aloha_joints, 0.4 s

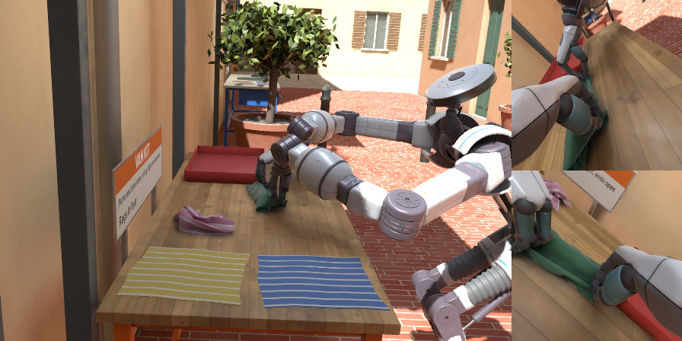R joints 125 43 -86 104 59 -68 53, 836 -93 879, 4 0 -100, 97 22 4, 0, tips 21 53 151, 29 70 154, 6 65 152. L joints 109 42 -62 92 98 -73 -32, 796 105 876, 1 -3 -100, -22 98 -3, 0, tips 22 -52 151, 31 -69 154, 6 -66 152. Torso joints 271. Base. Camera 881 1900 1459, 0 -97 -26, -100 -2 4
[1.903, 0.733, -1.085, 1.613, 1.702, -1.268, -0.567, 0.00, 0.022, -0.052, 0.151, 0.031, -0.069, 0.154, 0.006, -0.066, 0.152, 2.185, 0.745, -1.499, 1.816, 1.030, -1.192, 0.931, 0.00, 0.021, 0.053, 0.151, 0.029, 0.070, 0.154, 0.006, 0.065, 0.152, 0.271, 0.000, 0.000, 0.000]

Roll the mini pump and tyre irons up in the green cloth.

[1.891, 0.746, -1.084, 1.638, 1.697, -1.260, -0.558, 0.00, 0.024, -0.071, 0.143, 0.029, -0.054, 0.148, 0.006, -0.062, 0.150, 2.175, 0.761, -1.499, 1.848, 1.017, -1.197, 0.948, 0.00, 0.025, 0.072, 0.143, 0.029, 0.053, 0.147, 0.006, 0.062, 0.151, 0.271, 0.000, 0.000, 0.000]
